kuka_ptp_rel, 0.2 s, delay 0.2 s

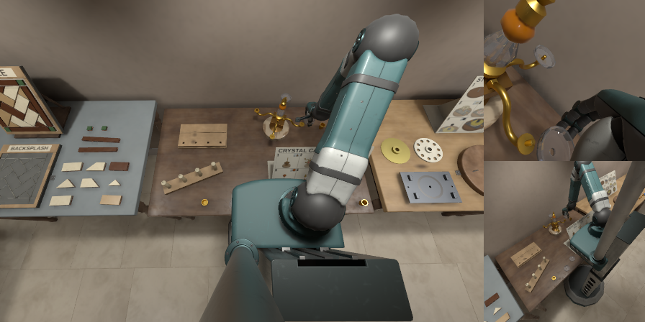R joints 20 50 118 -24 -18, 533 -164 185, -5 -17 -98, 99 -10 -4, 50, tips 16 15 124, 25 79 125, 6 79 125. Torso joints 823. Base. Head 0 69. Camera -4 173 988, 36 0 -93, 0 -100 0

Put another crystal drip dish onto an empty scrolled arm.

PTP_REL {A1 -0.15, A2 0.12, A3 -0.09, A4 -0.04, A5 0.11}
GRIP(35.3)
